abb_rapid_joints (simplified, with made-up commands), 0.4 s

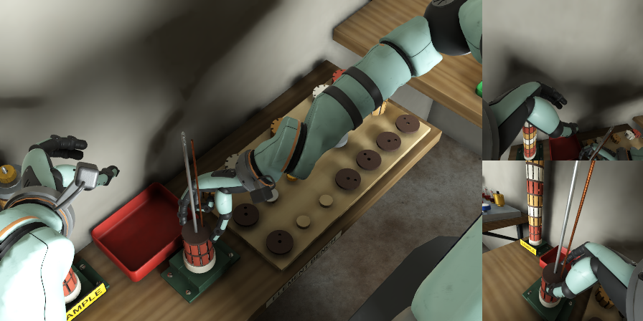R joints 65 35 -86 99 30 -42 119, 455 56 112, -11 55 -83, 97 23 2, 27, tips 13 12 105, 12 67 105, 6 38 52. L joints 27 44 4 126 91 -85 91, 469 181 380, 8 -81 -57, -100 -9 -1, 40, tips 13 -13 104, 18 -65 105, 4 -66 105. Torso joints 267. Base. Camera 32 378 949, 44 -43 -79, -71 -70 -2
T_ROB_R: MoveAbsJ [65.4,35.1,-86.0,99.3,30.2,-42.0,118.8], v10, fine, tool0;
T_ROB_R: g_MoveTo 27.3;
T_ROB_R: Set_thumb [13.4,12.4,104.7];
T_ROB_R: Set_index [12.4,66.6,105.3];
T_ROB_R: Set_middle [5.5,37.9,52.2];
T_ROB_L: MoveAbsJ [27.2,44.5,4.3,126.3,91.1,-85.4,90.6], v10, fine, tool0;
T_ROB_L: g_MoveTo 39.7;
T_ROB_L: Set_thumb [12.8,-13.2,104.4];
T_ROB_L: Set_index [17.7,-65.0,105.1];
T_ROB_L: Set_middle [3.5,-66.0,104.8];
Set_torso [267.5];
Set_base [0.0,0.0,0.0];

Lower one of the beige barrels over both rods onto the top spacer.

T_ROB_R: MoveAbsJ [61.6,41.5,-83.7,101.9,27.6,-42.9,121.6], v150, fine, tool0;
T_ROB_R: g_MoveTo 35.1;
T_ROB_R: Set_thumb [13.1,6.4,104.7];
T_ROB_R: Set_index [12.4,72.0,105.4];
T_ROB_R: Set_middle [5.5,36.7,58.9];
T_ROB_L: MoveAbsJ [27.2,44.6,4.3,126.3,91.1,-85.4,90.7], v10, fine, tool0;
T_ROB_L: g_MoveTo 40.2;
T_ROB_L: Set_thumb [12.3,-12.6,103.9];
T_ROB_L: Set_index [17.7,-65.3,105.1];
T_ROB_L: Set_middle [3.5,-66.2,104.8];
Set_base [-0.1,0.1,0.0];
